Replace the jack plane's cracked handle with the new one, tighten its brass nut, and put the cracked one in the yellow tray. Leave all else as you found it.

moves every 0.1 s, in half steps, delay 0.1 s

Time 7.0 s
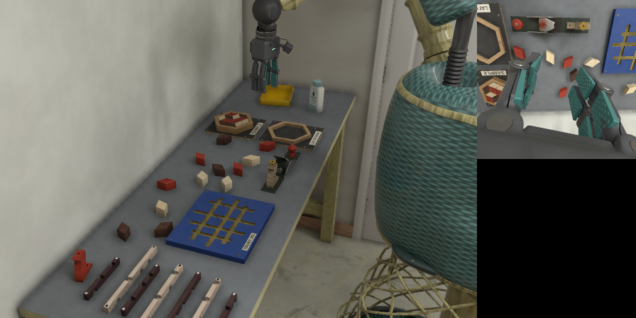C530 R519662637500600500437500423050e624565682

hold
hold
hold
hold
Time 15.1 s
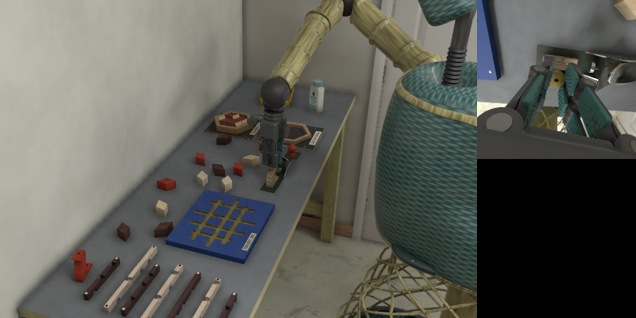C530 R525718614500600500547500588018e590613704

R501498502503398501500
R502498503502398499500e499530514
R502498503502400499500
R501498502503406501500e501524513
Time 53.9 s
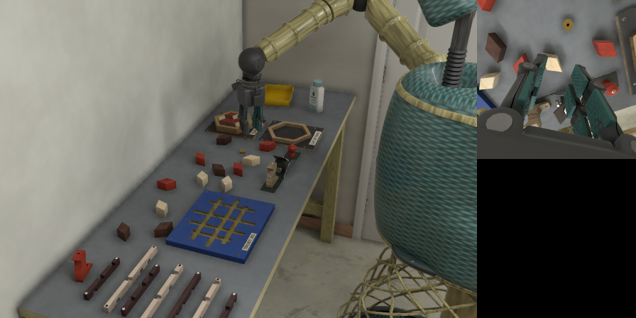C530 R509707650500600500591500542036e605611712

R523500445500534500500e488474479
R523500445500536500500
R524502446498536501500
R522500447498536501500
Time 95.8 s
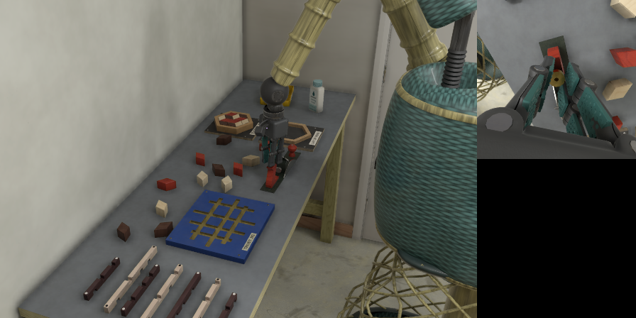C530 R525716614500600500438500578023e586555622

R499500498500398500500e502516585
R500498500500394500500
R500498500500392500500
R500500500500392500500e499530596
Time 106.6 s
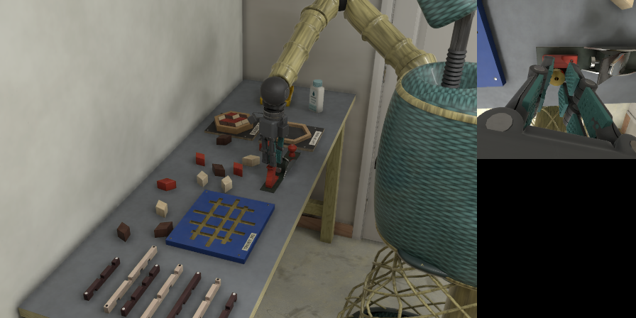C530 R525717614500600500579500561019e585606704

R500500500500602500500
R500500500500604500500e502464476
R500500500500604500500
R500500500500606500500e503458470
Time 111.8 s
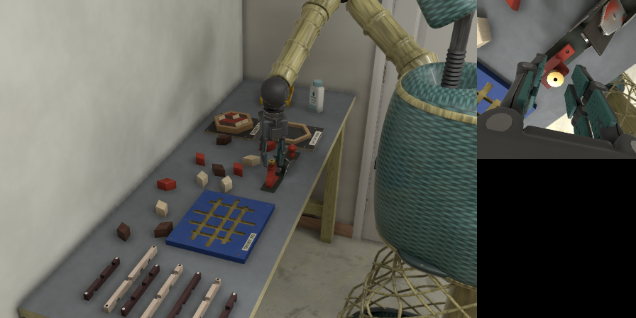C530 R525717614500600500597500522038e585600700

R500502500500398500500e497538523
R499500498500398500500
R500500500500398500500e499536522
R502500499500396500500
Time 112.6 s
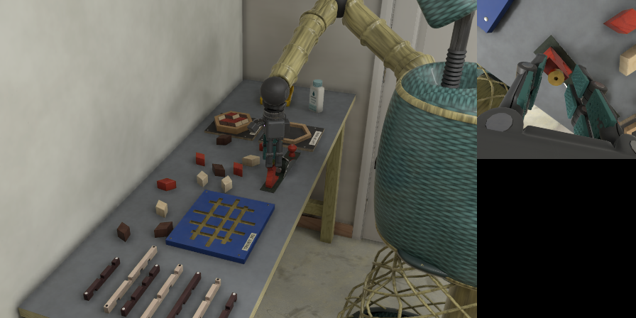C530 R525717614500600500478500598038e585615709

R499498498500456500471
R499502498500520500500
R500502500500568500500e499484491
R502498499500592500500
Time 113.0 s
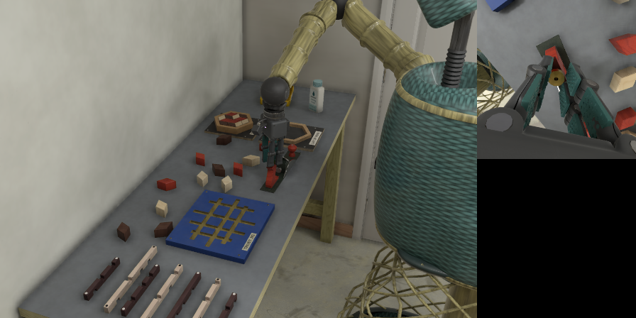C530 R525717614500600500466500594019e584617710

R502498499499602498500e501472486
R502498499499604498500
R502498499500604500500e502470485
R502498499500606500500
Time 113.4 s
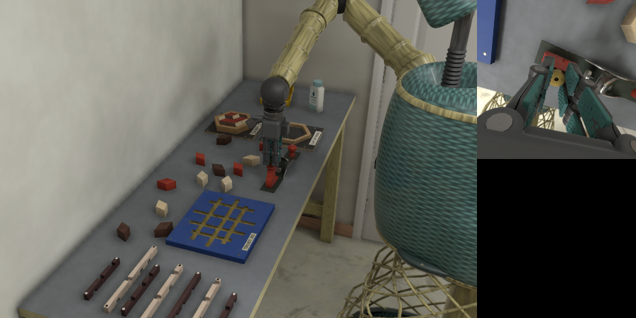C530 R525717614500600500540500592018e584611707

R502498499500606500500e502466480
R502498499500604500500
R502498499500604500500e503464477
R502500499500604500500
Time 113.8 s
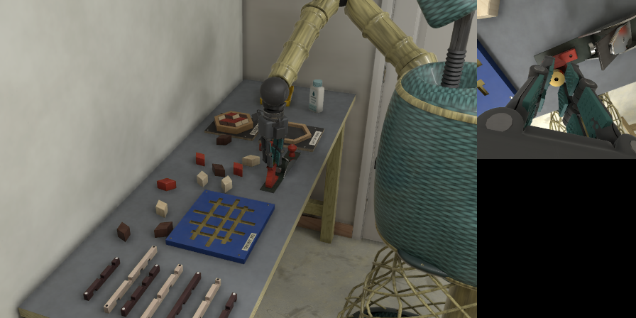C530 R525717614500600500593500536018e585604703

R502500499498604501500e504460472
R502500499498606501500e504460472
R502500499500608500500
R502500499500608500500e502454460
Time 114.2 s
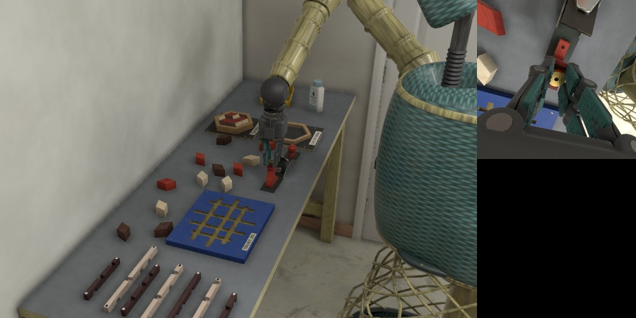C530 R525717614500600500591500458018e585596697

R502500499500610500500
R502500499500610500500e502452452
R502500499500608500500
R501500497500608500500e502448441
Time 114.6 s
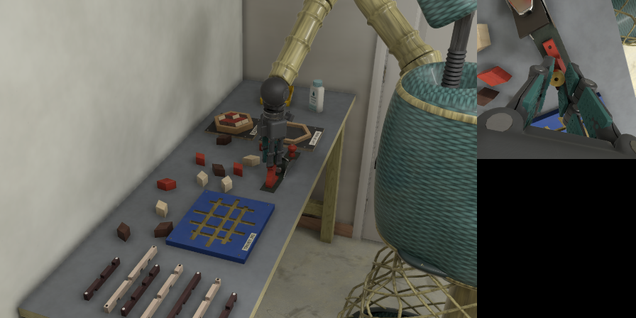C530 R525717614500600500530500405018e586585687

R501500497500608500500
R501500497498608501500
R502500496500608500500e501446423
R502500496500608500500
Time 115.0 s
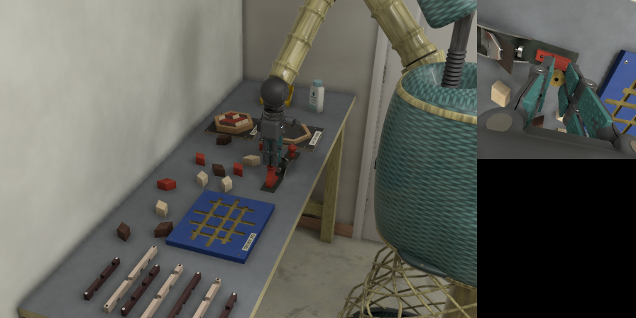C530 R525717614500600500442500419018e586571669

R502500496499608498500
R502500496500608500500e501458408
R502500496500608500500
R502500496500608500500
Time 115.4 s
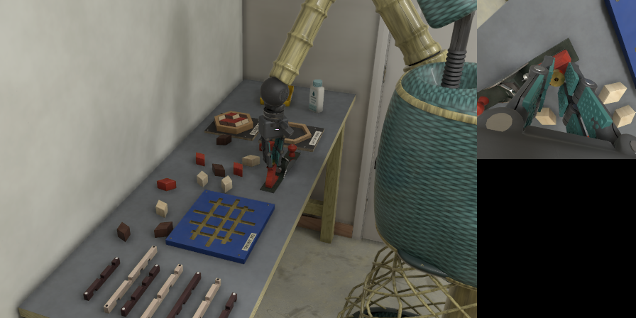C530 R525717614500600500401500488018e587561649

R502500496500608500500e498472406
R502500496500608500500
R502500496499606498500
R502500496499596498500
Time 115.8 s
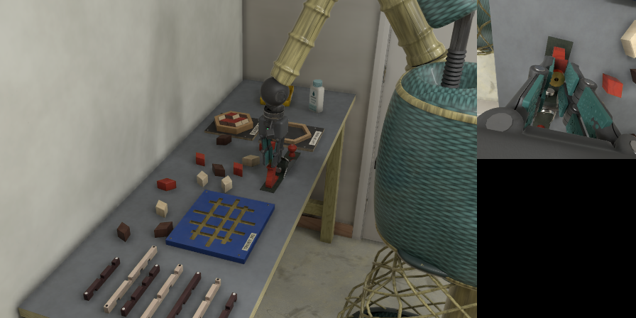C530 R525717614500600500418500557018e586557634

R502500496500578500500e498490418
R502500496502544499500
R502500496502514499500
hold
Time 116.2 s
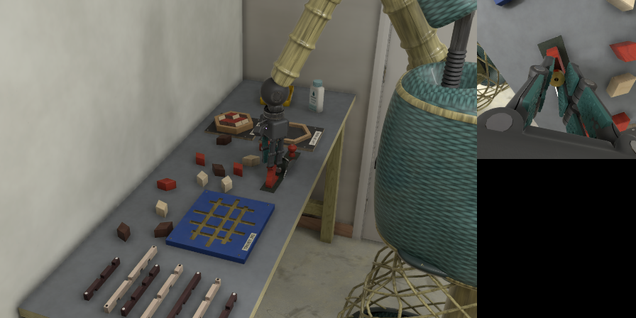C530 R525717614500600500453500588018e586555618

hold
R500500500500500500500
hold
hold
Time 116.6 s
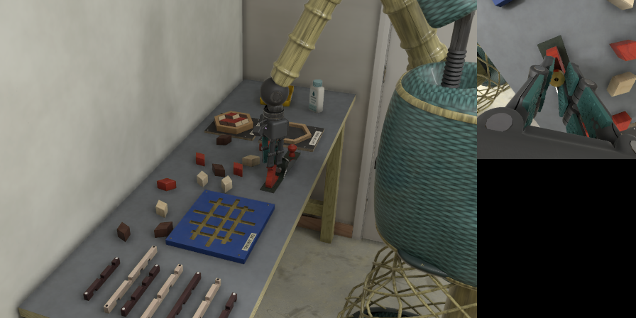C530 R525717614500600500453500588018e586555618

hold
R501500497500466500520
R502500496500432500500
R502500496500410500500e502508571
R501500497500396500500
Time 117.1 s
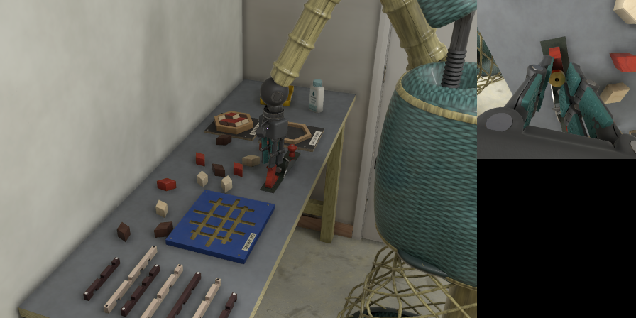C530 R525717614500600500433500574030e586555623

R500500500500392500500e500518591
R498500501500392500500
R500500500500394500500e501528595
R500500500500394500500
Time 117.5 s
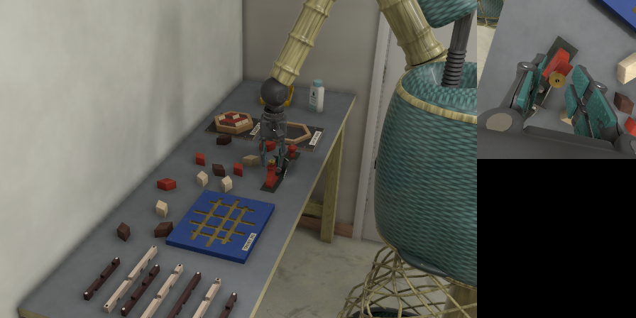C530 R525717614500600500400500492038e586561647

R498500501500392500500e501540595
R500500500500392500500e499546596
R500500500501394502500e499548592
R500500500501394502500
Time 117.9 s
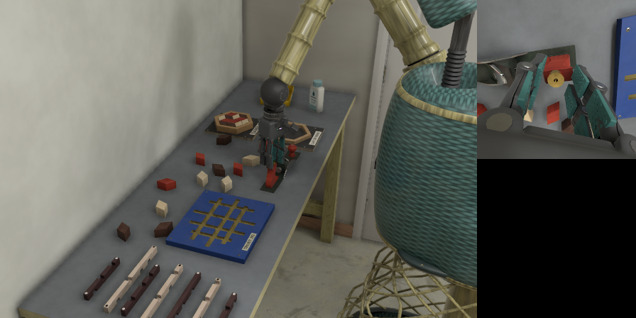C530 R525717614500600500439500421038e586570668

R500500500502392499500e498554578
R500500500502392499500
R500500500500392500500e500556567
R502498499500392500500
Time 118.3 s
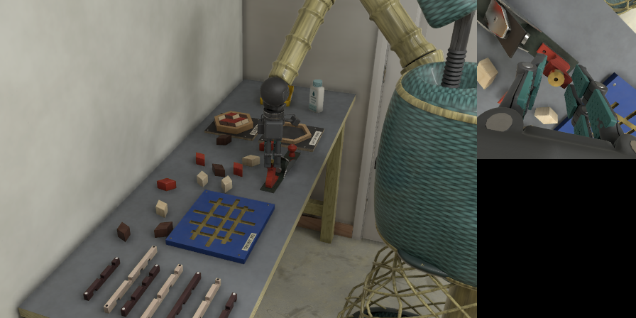C530 R525717614500600500516500401038e586582684

R502500499500392500500e498552555
R499500498500392500500e495552550
R500502500502394499500e496550544
R500502500502394499500
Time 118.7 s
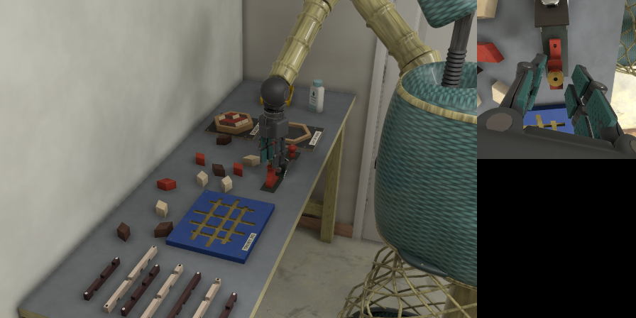C530 R525717614500600500578500437038e586590693

R500500500500394500500e499544533
R500498500500396500500
R502500499500396500500e498540529
R499500498500398500500
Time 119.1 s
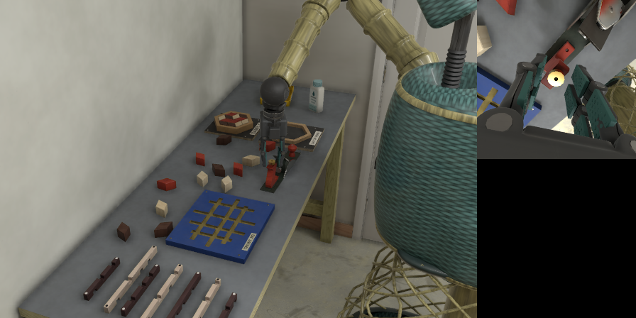C530 R525717614500600500599500512038e585600700

R500502500500398500500e498538524
R500500500500396500500e498538524
R500500500501396502500
R499500498500398500500e499530517
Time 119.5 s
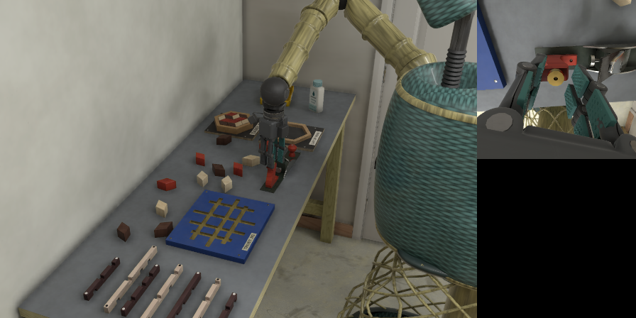C530 R525717614500600500561500579038e585608706

R501500497502398499500e497536518
R500500500500398500500
R500500500500404500500e499526514
R500500500500414500500
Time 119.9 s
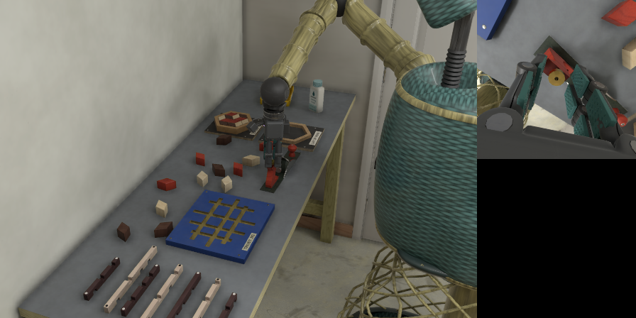C530 R525717614500600500487500599038e585615709

R499500498500456500471
R500500500500520500500e501494497
R502500499500568500500e500486493
R500500500500592500500
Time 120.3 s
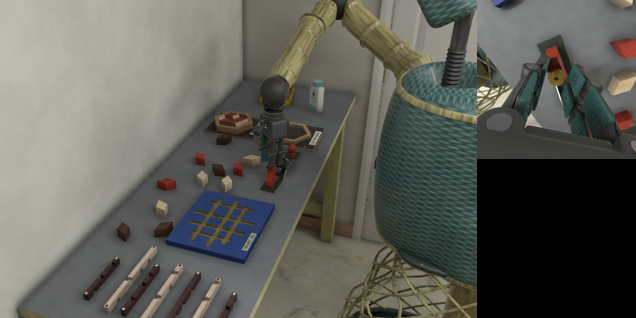C530 R525717614500600500460500591020e584617710

R500500500500602500500e501472486
R500500500500604500500
R500500500500604500500e501470483
R500500500500604500500
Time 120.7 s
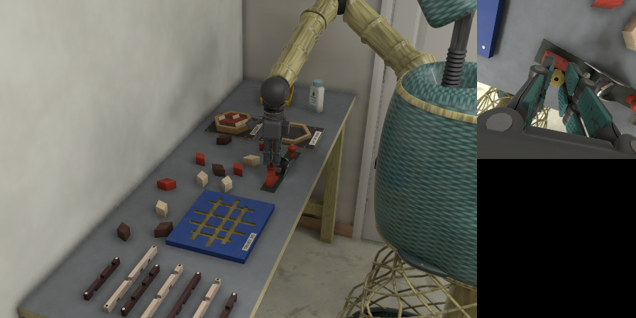C530 R525717614500600500532500595018e585611707

R500500500500602500500e502468480
R500500500500602500500
R500500500500604500500e501466478
R500500500500604500500
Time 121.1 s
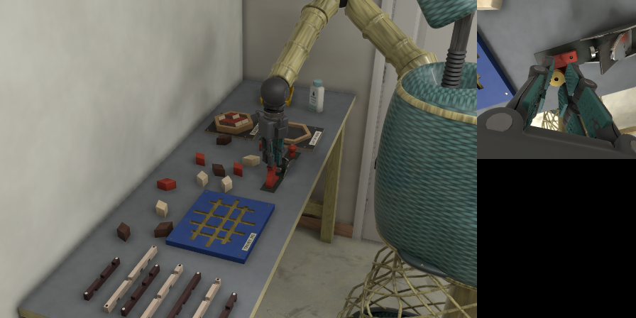C530 R525717614500600500589500545018e585604702

R499500498498604501500e503462473
R499500498498604501500
R499500498498606501500e503458466
R501500497500608500500
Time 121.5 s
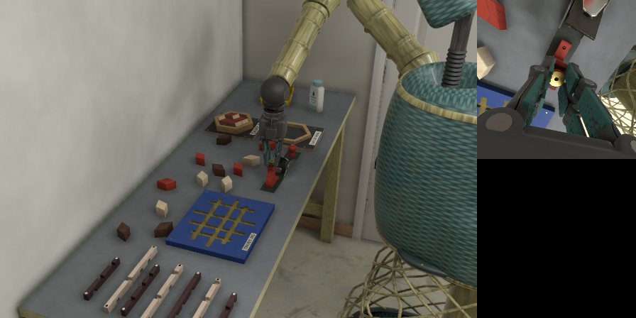C530 R525717614500600500594500467018e585595696

R501500497500608500500e501454458
R501500497500608500500
R501500497500608500500e502450448
R501500497498608501500
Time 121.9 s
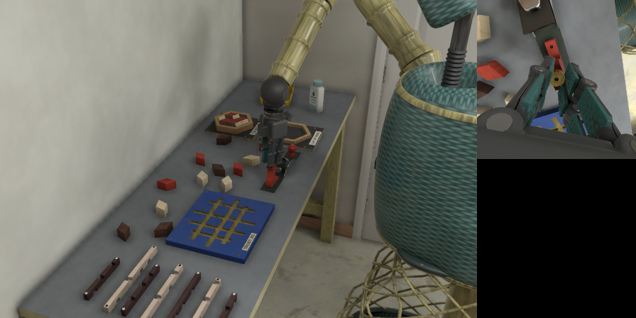C530 R525717614500600500540500408018e586585687

R501500497498608501500e502448436
R501500497500608500500
R501502497500608500500e501450423
R501502497500608500500
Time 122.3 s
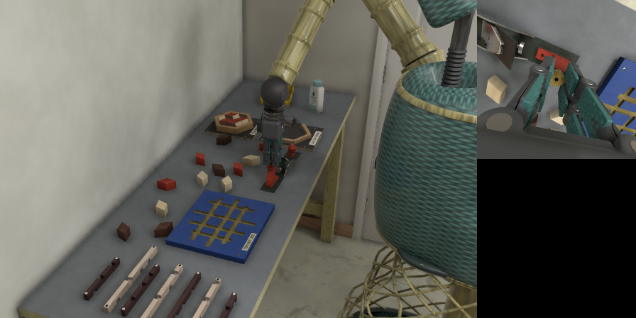C530 R525717614500600500460500409018e586573672

R501502497500608500500
R500502496500608500500e499458408
R500502496500608500500
R500502496500608500500
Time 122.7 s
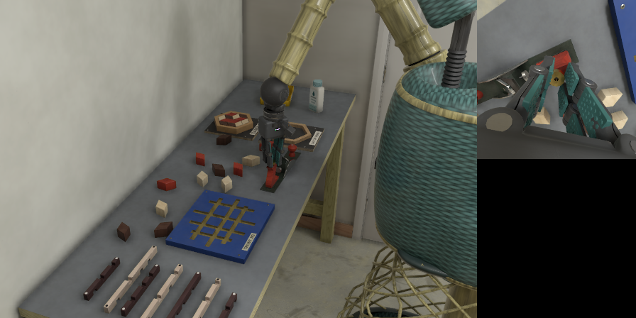C530 R525717614500600500405500468018e586563654

R500502496500608500500e496472407
R500502496500608500500
R500500500500476500500
hold
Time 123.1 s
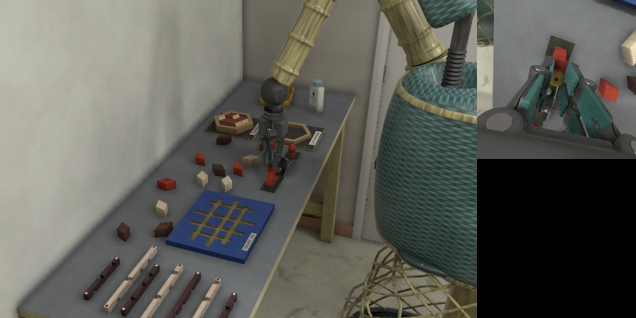C530 R525717614500600500412500547018e586557634

hold
hold
hold
R499510498500500500500e492506502
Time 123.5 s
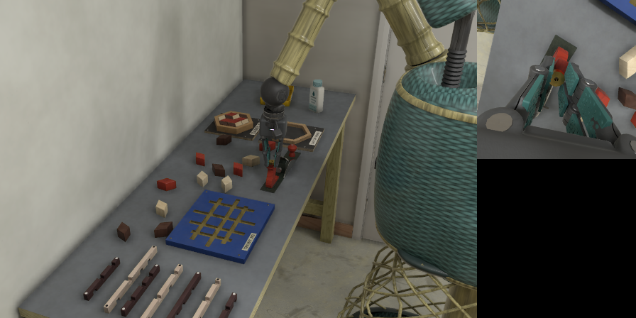C530 R525717614500600500402500520018e586558640

R499516498500504500500
R499518498500510500500
R500518500500514500500
R500518500500516500500
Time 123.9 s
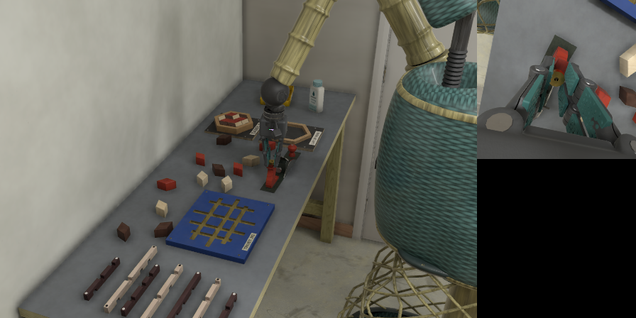C530 R525717614500600500403500524018e586558639

R500518500499516498500
R500518500501512497500
R500518500502510499500
R500516500500508500500
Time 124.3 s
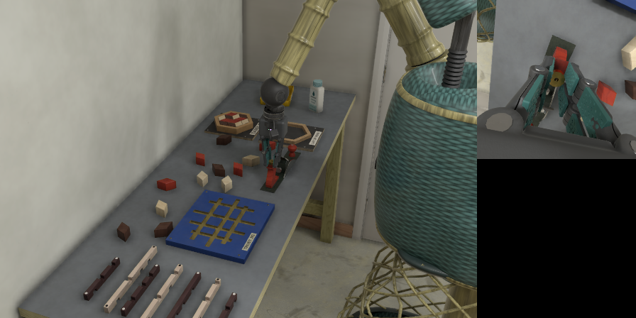C530 R525717614500600500406500533018e586558637

R500516500500506500500
R498516501500506500500
R500516500500508500500
R500516500500508500500
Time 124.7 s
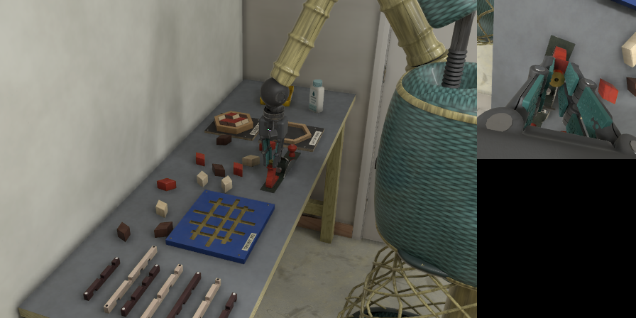C530 R525717614500600500407500537018e586558635

R500516500499506498500
R500516500499506498500
R500516500500508500500
R500516500500508500500
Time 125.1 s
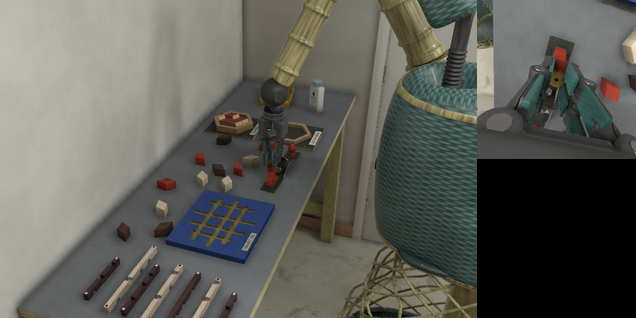C530 R525717614500600500409500541018e586558635

R500516500500508500500
R500516500500508500500
R500516500500508500500
hold
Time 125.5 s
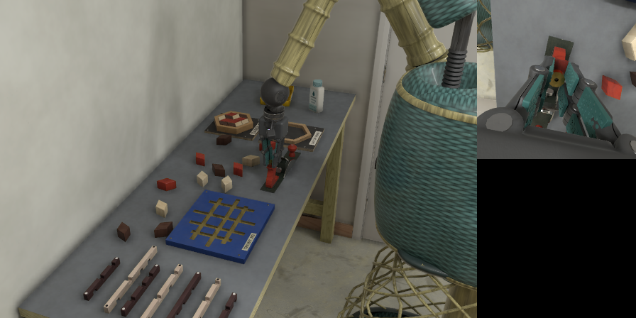C530 R525717614500600500411500545018e586557633

R499516498502506499500
R499516498499508498500e486508497
R500516500499510498500e488508500
R500516500500512500500e489506493
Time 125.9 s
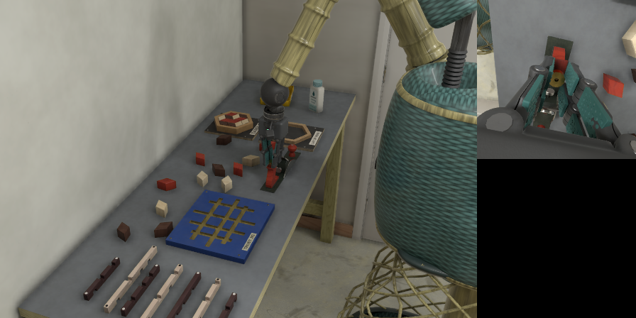C530 R525717614500600500413500549018e586557632

R500516500500516500500
R499516498500514500500
R499516498500510500500
R500512500
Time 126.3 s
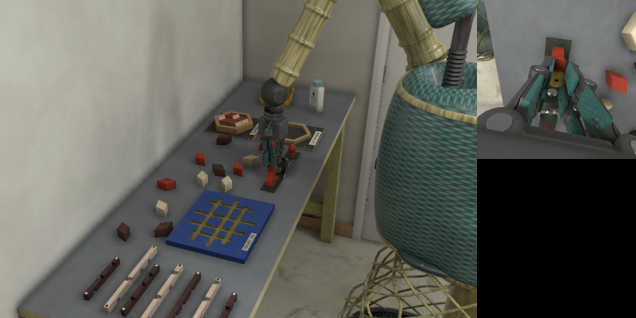C530 R525717614500600500417500556018e586557631

R500510500
R500506500
R500504500
R500500500
R500498500
R500496500
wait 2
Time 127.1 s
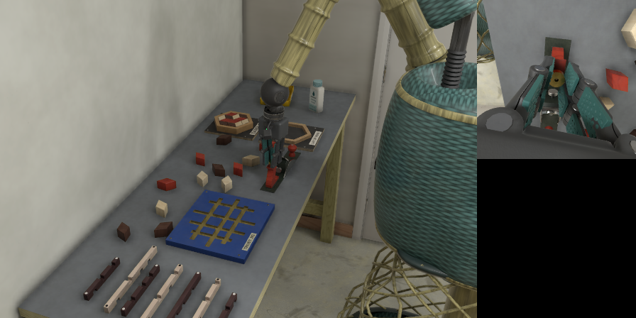C530 R525717614500600500418500557018e586557630

R500504500500504500500
R500508500500508500500
R500510500500514500500
R500500500500498500500
hold
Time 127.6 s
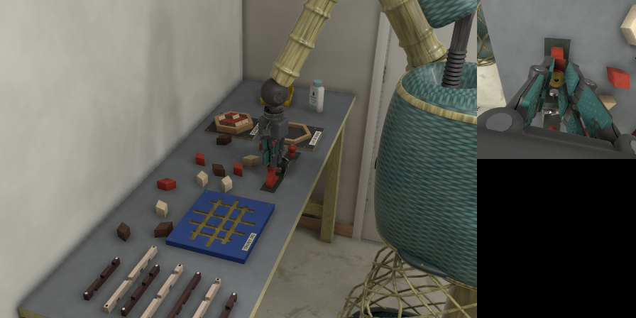C530 R525717614500600500420500561018e586557629

hold
hold
hold
R500500500500498500520
R500496500
